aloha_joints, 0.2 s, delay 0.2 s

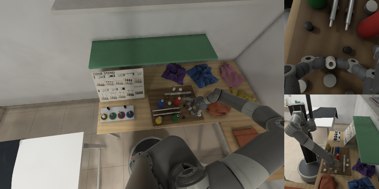R joints 8 80 43 85 -56 59 -47, 504 260 32, -36 16 -92, 26 96 6, 19, tips 0 -24 157, 30 102 173, 0 18 159, -30 107 171. Torso joints 928. Base. Head 59 64. Camera -27 210 976, 23 37 -90, 86 -52 0
[0.141, 1.391, 0.748, 1.490, -0.972, 1.025, -0.828, 0.12, 0.000, -0.024, 0.157, 0.030, 0.102, 0.173, 0.000, 0.018, 0.159, -0.030, 0.107, 0.171, 0.928, 0.000, 0.000, 0.000, 1.028, 1.118]

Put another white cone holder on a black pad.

[0.017, 1.141, 0.755, 1.707, -1.032, 0.933, -0.484, 0.02, 0.000, -0.020, 0.156, 0.030, 0.099, 0.175, 0.000, 0.011, 0.156, -0.030, 0.108, 0.170, 0.929, 0.000, 0.000, 0.000, 1.025, 1.118]
